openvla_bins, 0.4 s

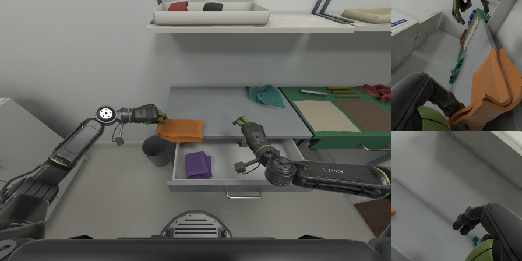R 180 11 552, -12 0 99, -13 -99 -2, 71, tips 15 3 124, 24 90 125, 7 90 125, -10 40 66, -22 39 60. L -161 -47 627, 37 11 92, -90 28 33, 2, tips 15 -36 126, 25 -52 126, 7 -54 126, -10 -42 56, -22 -42 51. Base. Head 0 50. Camera 1279, 0 -64 -77

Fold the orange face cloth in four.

128 128 128 128 128 128 191 128 128 128 128 128 128 128 128 128 128 128 128 128 128 128 142 118 116 128 105 150 0 128 128 128 128 128 128 128 128 128 128 128 128 128 128 128 128 128 128 128 128
